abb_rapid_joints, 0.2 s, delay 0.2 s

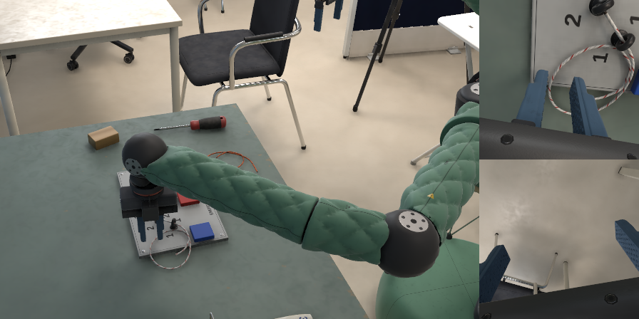R joints 105 30 -84 111 107 -97 83, 642 12 991, 0 0 -100, 0 100 0, 110. L joints 81 98 -76 85 -90 95 -53, 521 931 847, 0 0 -100, -66 -75 0, 24. Torso joints 450. Camera -138 1547 1724, 46 -65 -60, -80 -60 4
T_ROB_R: MoveAbsJ [105.0,29.8,-84.3,111.3,106.8,-97.1,83.2], vmax, fine, tool0;
T_ROB_R: g_MoveTo 110.0;
T_ROB_L: MoveAbsJ [81.1,97.6,-75.7,85.1,-89.6,95.2,-53.5], vmax, fine, tool0;
T_ROB_L: g_MoveTo 24.2;
Set_torso [449.9];

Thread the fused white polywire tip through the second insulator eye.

T_ROB_R: MoveAbsJ [104.9,29.8,-84.4,111.3,106.7,-97.1,83.2], vmax, fine, tool0;
T_ROB_L: MoveAbsJ [83.2,98.1,-76.9,89.5,-89.3,96.3,-21.8], vmax, fine, tool0;
Set_torso [451.2];
